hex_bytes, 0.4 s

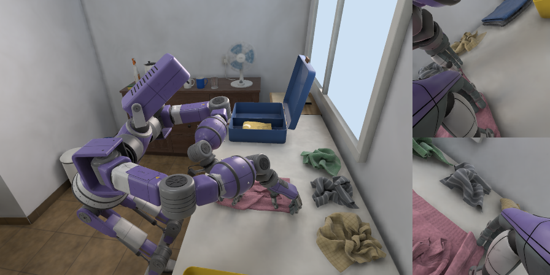R 236 667 635, 0 100 0, 99 0 -15, 36, tips 15 22 124, 21 72 125, 4 73 125, -13 73 122. L 33 663 677, 1 100 0, -92 1 39, 36, tips 15 -21 124, 21 -72 125, 4 -73 125, -12 -73 121. Base. Camera 690, -4 49 87, 100 7 0

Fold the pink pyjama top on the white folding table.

80080B82C8067F18589F98008008008008008008008008008008008008087FA8407F27F47ED9E0800800800800800800800800800800800800800800800
